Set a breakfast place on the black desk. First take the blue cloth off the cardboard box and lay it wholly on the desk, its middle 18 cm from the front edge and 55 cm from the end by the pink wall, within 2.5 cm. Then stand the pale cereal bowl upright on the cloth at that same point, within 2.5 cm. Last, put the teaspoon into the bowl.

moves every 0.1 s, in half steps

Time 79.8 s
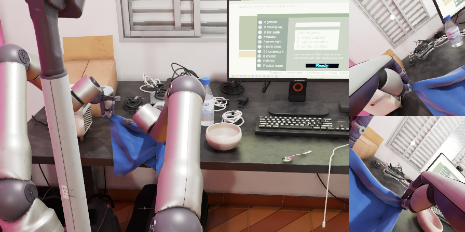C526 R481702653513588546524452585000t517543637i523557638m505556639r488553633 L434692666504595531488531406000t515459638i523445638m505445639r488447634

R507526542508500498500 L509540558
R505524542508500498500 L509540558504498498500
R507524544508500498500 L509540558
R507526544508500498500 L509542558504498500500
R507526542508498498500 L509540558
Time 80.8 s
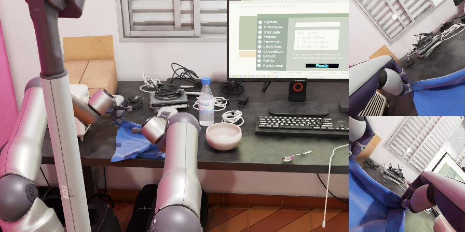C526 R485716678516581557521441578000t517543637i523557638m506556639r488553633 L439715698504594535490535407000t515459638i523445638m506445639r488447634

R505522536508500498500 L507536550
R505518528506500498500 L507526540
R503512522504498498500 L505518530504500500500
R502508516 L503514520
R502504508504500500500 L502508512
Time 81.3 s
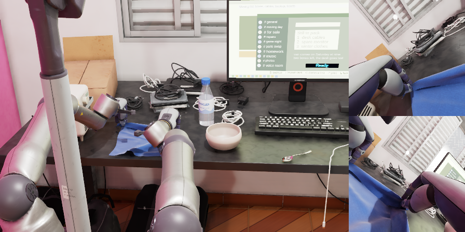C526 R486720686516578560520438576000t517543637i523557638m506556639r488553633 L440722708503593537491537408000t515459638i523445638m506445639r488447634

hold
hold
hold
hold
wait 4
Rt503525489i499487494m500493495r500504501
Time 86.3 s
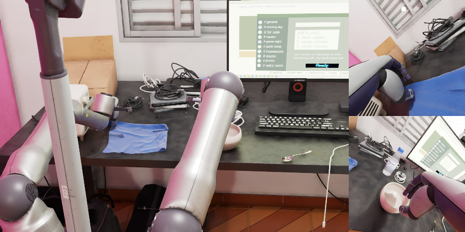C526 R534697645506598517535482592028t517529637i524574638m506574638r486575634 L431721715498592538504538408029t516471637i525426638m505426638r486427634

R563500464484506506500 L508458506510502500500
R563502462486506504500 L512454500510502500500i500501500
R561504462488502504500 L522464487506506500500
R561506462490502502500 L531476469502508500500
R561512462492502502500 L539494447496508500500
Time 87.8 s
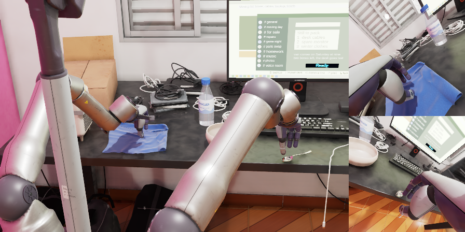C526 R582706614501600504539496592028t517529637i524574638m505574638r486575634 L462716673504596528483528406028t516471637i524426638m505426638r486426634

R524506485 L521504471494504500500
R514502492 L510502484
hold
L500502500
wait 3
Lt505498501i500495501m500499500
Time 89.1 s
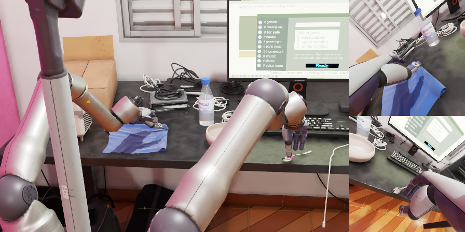C526 R586707612501600504539496592028t517529637i524574638m506574638r486575634 L465717669505597525481526405047t578414603i532354618m505348628r481366627

Lt485472478i502488488m500483484r498479484
Lm500492491r499491490
Lt494496498r499494493
L502512500498500500500
L504536500492500502500t498499501
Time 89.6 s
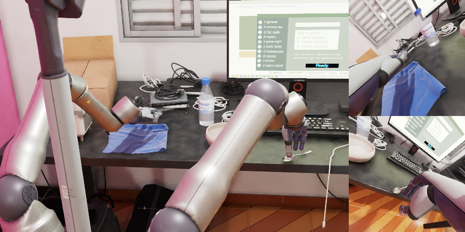C526 R586707612501600504539496592028t517529637i524574638m505574638r486575634 L465718669505597525481525405033t561386581i533342606m505330611r478340606

L506560502486500504500
L508576502484500504500
L508570500486500502500
L504546500
L500524500
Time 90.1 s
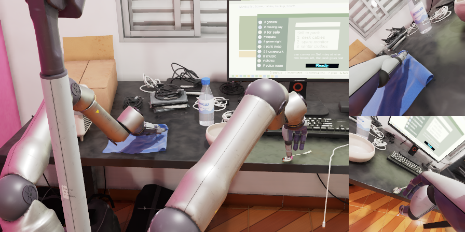C526 R586707612501600504539496592028t517529637i524574638m505574638r486575634 L467734669503599513481513403033t561386582i533342606m506330611r478340606

L500516500
L500510500
hold
hold
hold
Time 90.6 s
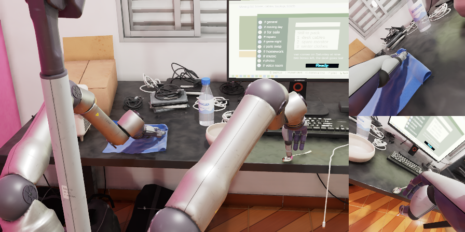C526 R586707612501600504539496592028t517529637i524574638m506574638r486575634 L467737669503599514481514403033t561386582i533342606m506330611r478340606

L502502502
L504502506
L506502512
L508502516
L508502514
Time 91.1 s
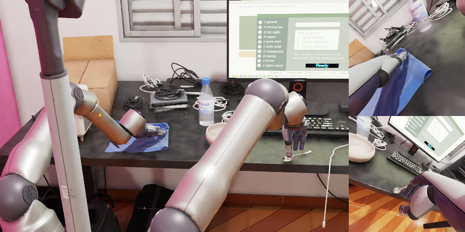C526 R586707612501600504539496592028t517529637i524574638m506574638r486575634 L468737671503599514481514403034t561386582i533342606m505329610r478340606

L508502514m500502501
L508502512
L506502510
L504502506
Lm500502503
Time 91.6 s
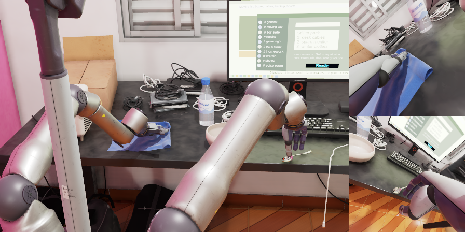C526 R586707612501600504539496592028t517529637i524574638m506574638r486575634 L470737674503599514481514403034t561386582i533342606m506330609r478340606

Lm500503504
Lm500502504
Lm500502503
L500500500
L500498502m500502502
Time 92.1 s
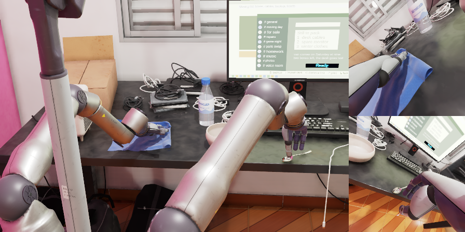C526 R586707612501600504539496592028t517529637i524574638m506574638r486575634 L470737674503599514481515403033t561386582i533342606m506330611r478340606

L500498506m500501501
L502500510500502500500m500502501
L504504516504502500500
L503506520m500501501
L505506522504500498500
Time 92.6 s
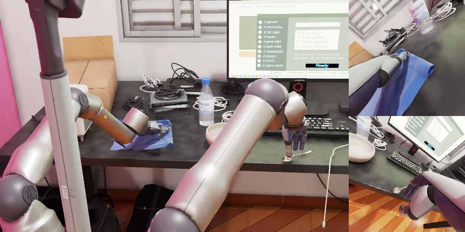C526 R586707612501600504539496592028t517529637i524574638m506574638r486575634 L470737678503599516480517403033t561386582i533342606m505331611r478340606

L505506520504502498500
L506506518504502500500
L506504516504502500500m500500501
L504502510
L500502504
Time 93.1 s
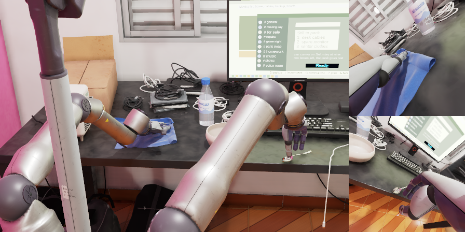C526 R586707612501600504539496592028t517529637i524574638m505574638r486575634 L472738682504598519479520404033t561386582i533342606m505330611r478340606

Lm500501500
Lm500500499
Lm500499499
L500498500
L500494500m500499499
L502494504502500498500
L502498508
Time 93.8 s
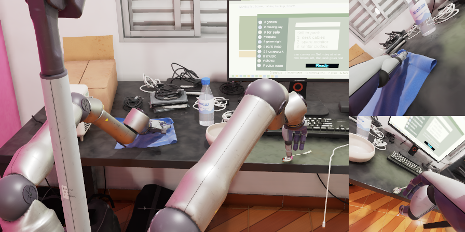C526 R586707612501600504539496592028t517529637i524574638m505574638r486575634 L472738683504598520479521405034t561386582i533342606m506329610r478340606

L502502514502500500500
L503504520504498500500
L507506524506498498500
L507506526506500498500
L505504528
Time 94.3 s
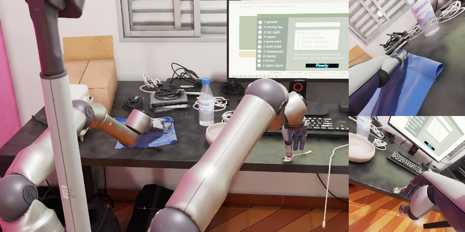C526 R586707612501600504539496592028t517529637i524574638m506574638r486575634 L473739689505597524479524405034t561386582i533342606m505329609r478340606

L505506528504500500500
L505506526506500498500
L505504522506500498500
L505504520506498498500
L506504518
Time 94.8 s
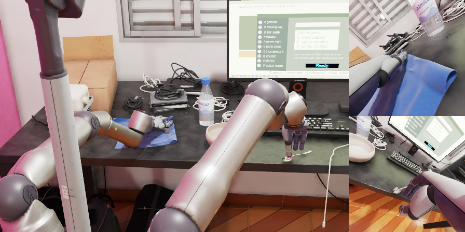C526 R586707612501600504539496592028t517529637i525574638m506574638r486575634 L475740696506596528480529406034t561386582i533342606m505329609r478340606

L502502512
L502500506502500500500
hold
hold
hold
L500486502502500500500
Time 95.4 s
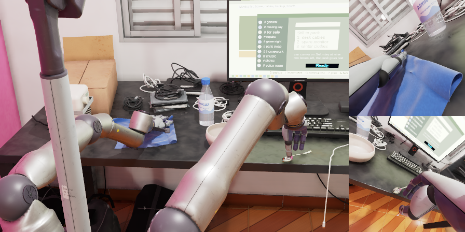C526 R586707612501600504539496592028t517529637i525574638m506574638r486575634 L475740697506596529481529406034t561386582i533342606m506329609r478340606

L500472500
L497466480500500500500
L491470450496500500500
L484476424490500502500
L480484405486500504500
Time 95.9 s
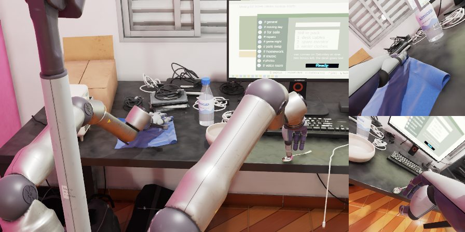C526 R586707612501600504539496592028t517529637i524574638m505574638r486575634 L473733687505596527481528406034t561386582i533342606m506329609r478340606

R500500500 L479488399484500504500
L479492401484500504500
L482504416486500504500
L486516432486500502500
L489526456490500502500
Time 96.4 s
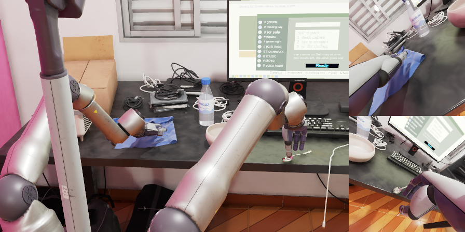C526 R585707612501600504539496592028t517529637i524574638m505574638r486575634 L468732663503599516480516403034t561386582i533342606m505329609r478340606

L493526476494500502500
L496524490
L498516498
L500508500
hold
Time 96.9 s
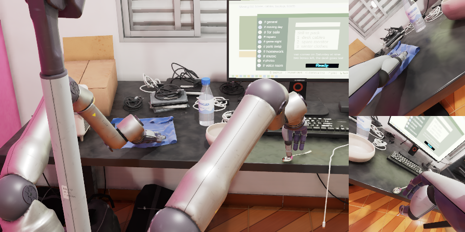C526 R586707612501600504539496592028t517529637i524574638m506574638r486575634 L467737660503599513480514403034t561386582i533342606m506328609r478340606

hold
L500502500
L500506500m500501500
L498508498m500501501
L496506492m500504503
L492502482m500504505
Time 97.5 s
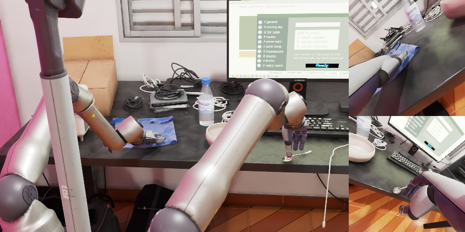C526 R586707612501600504539496592028t517529637i524574638m505574638r486575634 L467738659503599514480514403035t561386582i533341605m505328608r478340606

L487502476m500505505
L485504472m500504505
L485504470m500504505
L485502472m500505506
L487504474m500505506
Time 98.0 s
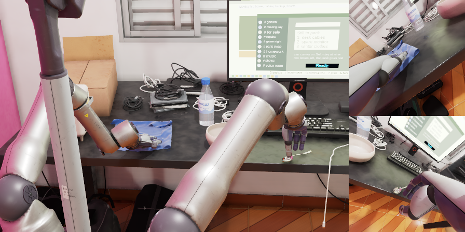C526 R586707612501600504539496592028t517529637i524574638m506574638r486575634 L463737652503599515480515403034t561386582i533341606m506329609r478340606

L489504478m500505506
L490504482
L492504488
Lm500505506
L498506496m500505506
hold
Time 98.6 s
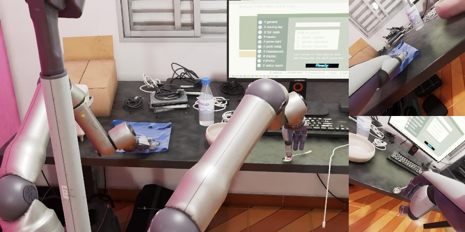C526 R586707612501600504539496592028t517529637i525574638m506574638r486575634 L461737649503599515480515403034t561386582i533341606m505329610r478340606

hold
Lm500505507
L500498500498500500500
L500492498m500506507
L500494510m500503504
L501502532502500500500m500502502
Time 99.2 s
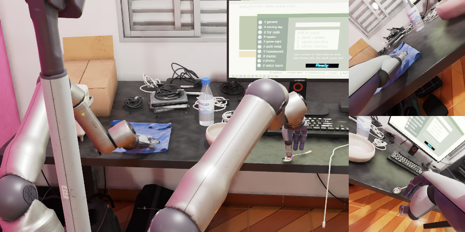C526 R586707612501600504539496592028t517529637i524574638m505574638r486575634 L461736651503599515480515403032t561386582i533341606m506333615r478340606

L503510552508502498500
L506512566510502496500m500501501
L506512566510502496500m500501500
L505512558506502498500m500500499
L503510546504502500500m500499499
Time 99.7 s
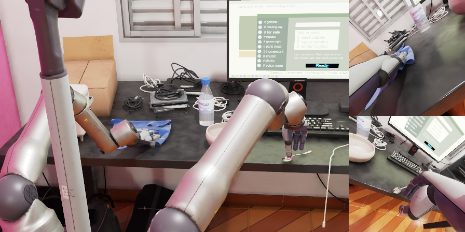C526 R586707612501600504539496592028t517529637i524574638m506574638r486575634 L463739667505597523479523405033t561386582i533341606m506332612r478340606

L503508538
L501506524m500500501
L500504510500500498500m500501501
Lm500502502
L500500500m500501501
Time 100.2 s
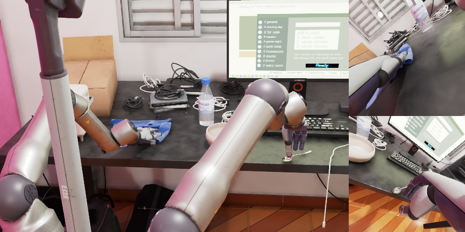C526 R586707612501600504539496592028t517529637i524574638m505574638r486575634 L463740671506597524478524406034t561386582i533341606m506329610r478340606

Lm500502502
hold
Lm500502502
L500500496
L498500488498500502500m500502502
L499500480496500502500
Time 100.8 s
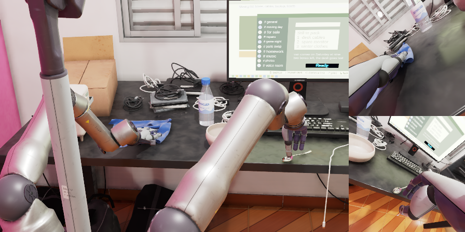C526 R586707612501600504539496592028t517529637i524574638m506574638r486575634 L463740670505597523478524405033t561386582i533341606m505330610r478340606

L499500474494498502500
L499500470494498502500
L499498468494498502500
L497498470494498500500
L499500472494500500500m500503504
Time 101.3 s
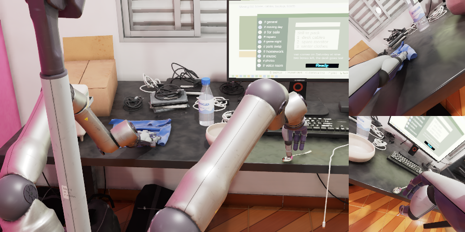C526 R586707612501600504539496592028t517529637i524574638m506574638r486575634 L462739662504598519480520404034t561386582i533341606m506329609r478340606

L499500476494500502500
L499500478
L498500484m500504505
L498502494
L500502500496500500500m500504505
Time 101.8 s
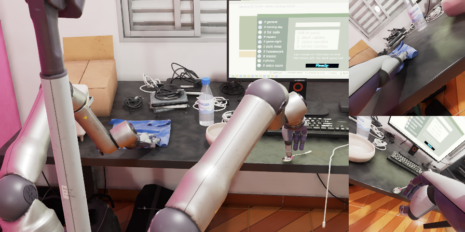C526 R586707612501600504539496592028t517529637i524574638m505574638r486575634 L462738658504598518480518404034t561386582i533341606m506329610r478340606

hold
hold
Lm500504505
L498504496
L498502488496498502500
L498500482494498502500m500505505
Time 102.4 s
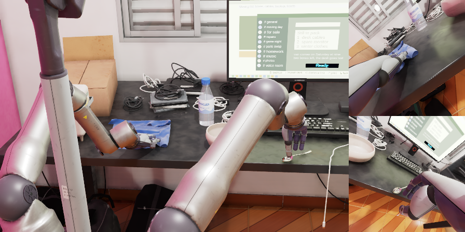C526 R586707612501600504539496592028t517529637i524574638m505574638r486575634 L462738656503598517481517403034t561386582i533341606m505329610r478340606

L499498476492498502500m500505506
L499498472492498502500
L499500474492498502500m500505506
L499500478
L499500480494498502500
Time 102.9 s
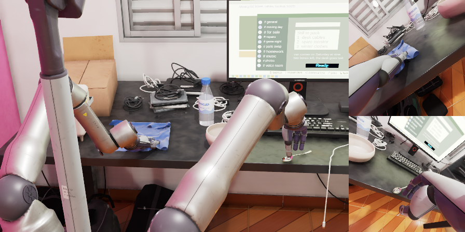C526 R586707612501600504539496592028t517529637i524574638m506574638r486575634 L462737649502599513482514403034t561386582i533341606m505330611r478340606

L498502484
Lm500505505
L500504498496500500500
hold
hold
L500504498
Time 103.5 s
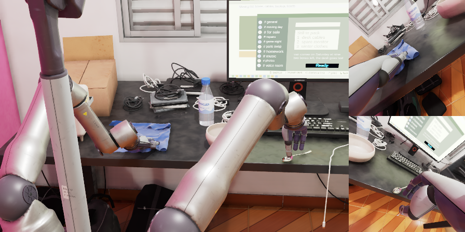C526 R586707612501600504539496592028t517529637i524574638m506574638r486575634 L461737648502599513483513402033t561386582i533341606m505330611r478340606

L500492500498500500500
L500476500496500500500
L500468510498502500500
L499470526504504498500m500498498
L501484544508504498500m500496496
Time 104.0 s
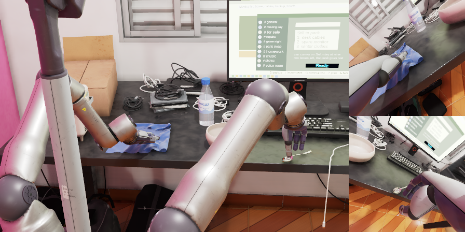C526 R586707612501600504539496592028t517529637i524574638m505574638r486575634 L461731650503599513481513403031t561386582i533341606m506334615r478340606

L502502564512504496500m500496496
L504516570512504496500
L504522562510504496500
L505522548508502498500
L501522536506502498500
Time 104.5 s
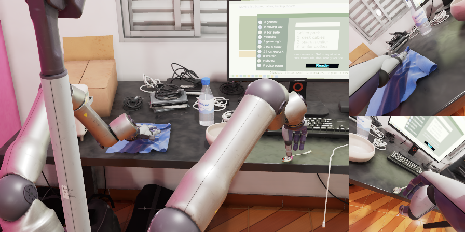C526 R586707612501600504539496592028t517529637i525574638m506574638r486575634 L463734667505598521478522405033t561386582i533341606m506330611r478340606

L501516522
hold
L502502502502500500500
hold
hold
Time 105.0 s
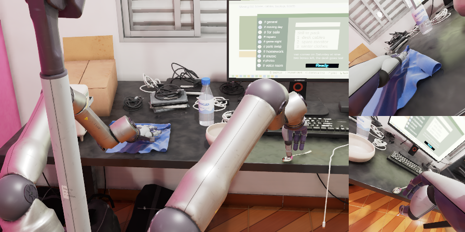C526 R586707612501600504539496592028t517529637i524574638m506574638r486575634 L463737670506597523478524405033t561386582i533341606m505330611r478340606

L500506500
L500510500
L500510504
L500508510
L502506516
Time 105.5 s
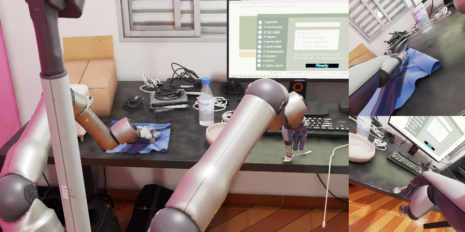C526 R586707612501600504539496592028t517529637i525574638m506574638r486575634 L463739671506597523478524405033t561386582i533341606m505330611r478340606

L503500522
L507498524
L507498528
L507498528
L507496528
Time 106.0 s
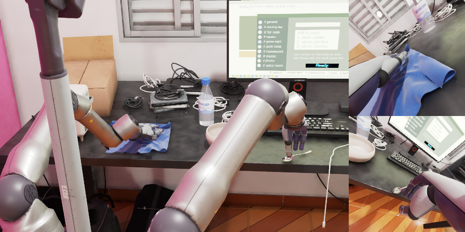C526 R586707612501600504539496592028t517529637i524574638m505574638r486575634 L464739678506597523478524405033t561386582i533341606m506330611r478340606

L509496524
L507496520
L506496512
hold
hold
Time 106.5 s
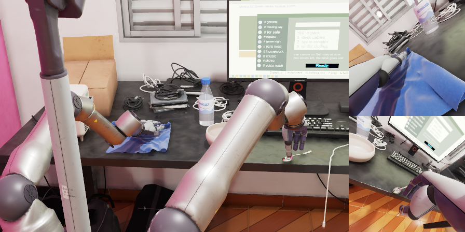C526 R586707612501600504539496592028t517529637i524574638m506574638r486575634 L466738682506597523478524405033t561386582i533341606m505330611r478340606

hold
L502502508502498500500
L506506518
L509508524504500500500
L509506526504500498500
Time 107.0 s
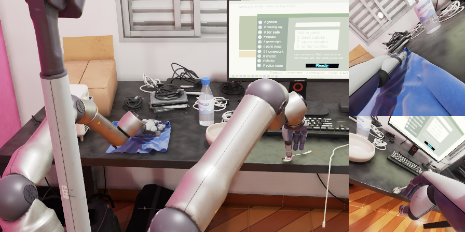C526 R586707612501600504539496592028t517529637i524574638m506574638r486575634 L467739686506597525478526406033t561386582i533341606m506330611r478340606

L509504526504498498500
L511504528
L513504526504500500500
L513502526504498500500
L513502524504498500500
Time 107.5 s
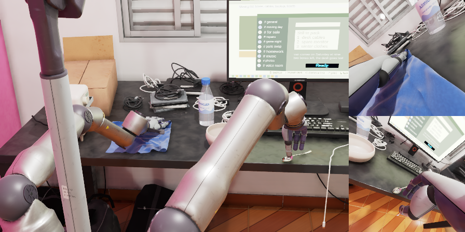C526 R586707612501600504539496592028t517529637i524574638m505574638r486575634 L471740694506596528480528406033t561386582i533341606m505330611r478340606

L511504520
L507502520
L508500516504500498500
L506502510
L502502504
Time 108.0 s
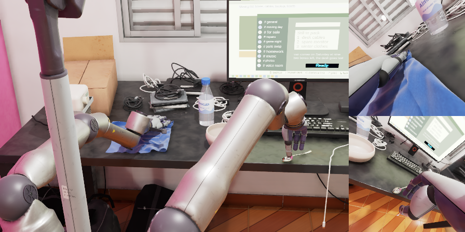C526 R586707612501600504539496592028t517529637i524574638m506574638r486575634 L473740698507595530480530407033t561386582i533341606m505330611r478340606

hold
hold
hold
L502484500
L502468500
L500460486
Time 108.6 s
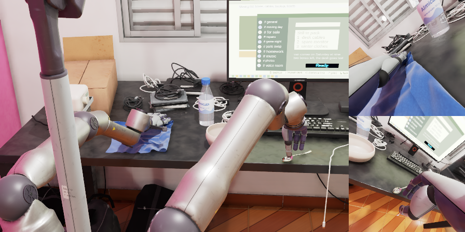C526 R586707612501600504539496592028t517529637i524574638m505574638r486575634 L473737698507595530480531407033t561386582i533341606m506330611r478340606

L495464466498498502500
L486470438494498502500
L480482411490500502500
L477488401490502502500
L478492403490500502500
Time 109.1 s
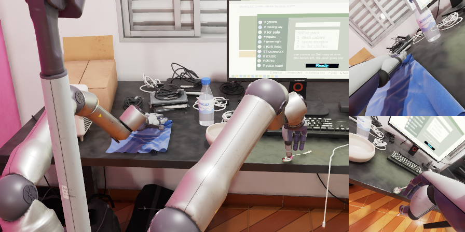C526 R585707612501600504539496592028t517529637i524574638m506574638r486575634 L469730679506596526480526406033t561386582i533341606m506330611r478340606

L480496415490500502500
L484502428490500502500
L489510448492500502500
L493512464494500502500
L496510482
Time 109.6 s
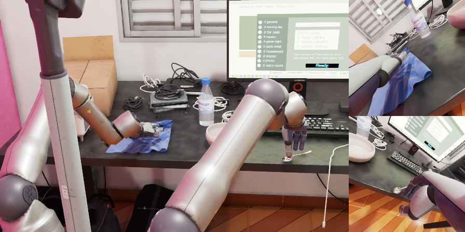C526 R585707612501600504539496592028t517529637i524574638m505574638r486575634 L466730662505598520480521404033t561386582i533341606m506330611r478340606

hold
hold
hold
hold
Rt516505500i501512501m500505502r500501500
Rt543527491i504539498m500525505r499515503
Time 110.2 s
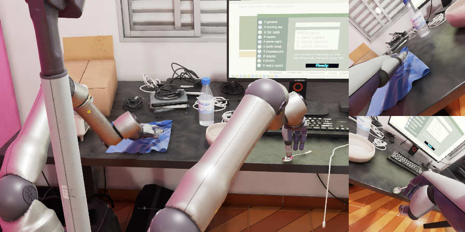C526 R586707612501600504539496592030t521530637i525577639m505575638r486575634 L465731661504598519480520404033t561386582i533341606m506330611r478340606

Rt553548475i507564483m500563497r496545499
Rt537561458i507565470m500578479r494562488
Rt501561452i504539475m500562471r493565470
Rt486540468i502517485m500526483
Rt487518485i501507492m500511489
